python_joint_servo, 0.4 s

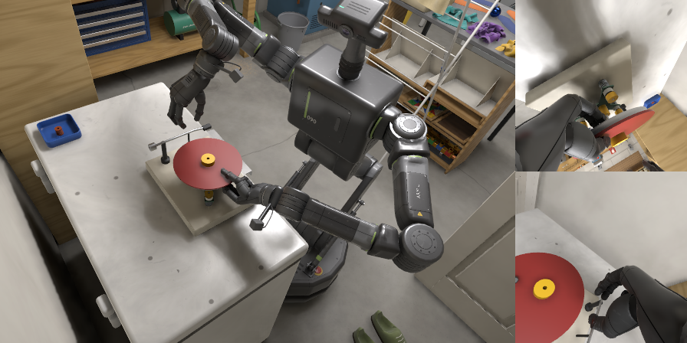R joints 148 56 -114 124 -92 83 -105, 430 -234 1078, 0 -1 -100, 98 -19 0, 31, tips 15 24 125, 24 69 125, 6 70 126, -10 40 66, -22 39 59. L joints 83 39 -84 111 110 -29 145, 444 -82 986, 4 -97 24, -2 24 97, 10, tips 14 -35 124, 23 -59 125, 5 -60 125, -10 -43 56, -22 -41 51. Torso joints 224. Base. Camera 914 362 1756, -54 -38 -75, -67 74 10
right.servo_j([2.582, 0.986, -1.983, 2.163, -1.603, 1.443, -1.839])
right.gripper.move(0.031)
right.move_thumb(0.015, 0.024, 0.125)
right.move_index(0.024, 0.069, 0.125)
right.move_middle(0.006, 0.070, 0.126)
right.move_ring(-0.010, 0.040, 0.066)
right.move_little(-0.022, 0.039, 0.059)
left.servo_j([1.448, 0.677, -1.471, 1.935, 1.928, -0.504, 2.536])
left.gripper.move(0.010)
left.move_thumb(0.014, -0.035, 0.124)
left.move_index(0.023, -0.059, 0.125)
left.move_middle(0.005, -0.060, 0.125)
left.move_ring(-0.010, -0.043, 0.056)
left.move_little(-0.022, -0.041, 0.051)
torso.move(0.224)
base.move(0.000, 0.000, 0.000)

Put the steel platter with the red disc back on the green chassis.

right.servo_j([2.582, 0.986, -1.983, 2.164, -1.603, 1.443, -1.838])
right.move_ring(-0.010, 0.041, 0.066)
right.move_little(-0.021, 0.039, 0.059)
left.servo_j([1.393, 0.673, -1.469, 1.924, 1.925, -0.481, 2.485])
left.gripper.move(0.000)
left.move_thumb(0.021, -0.081, 0.096)
left.move_index(0.018, -0.029, 0.108)
left.move_middle(0.005, -0.035, 0.110)
left.move_ring(-0.010, -0.044, 0.056)
left.move_little(-0.021, -0.041, 0.052)
